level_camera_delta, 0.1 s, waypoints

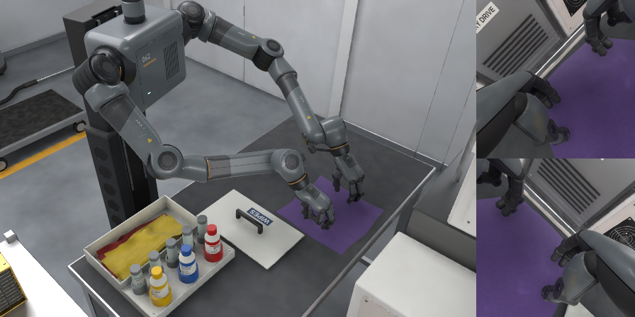R 237 1008 954, 1 100 -1, 83 -1 -56, 46, tips 17 16 124, 26 78 125, 6 78 125, -13 40 66. L 347 1010 1070, 0 100 -1, -58 1 82, 46, tips 17 -16 124, 26 -77 125, 6 -78 125, -13 -41 67. Base. Camera 1039, 0 63 78, 100 0 0

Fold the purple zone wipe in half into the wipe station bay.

R500508500500500500500t500500500i500499500m500500500r500500500 L500507500500500500501t500500500i500501500m500501500r500500500 B500500500
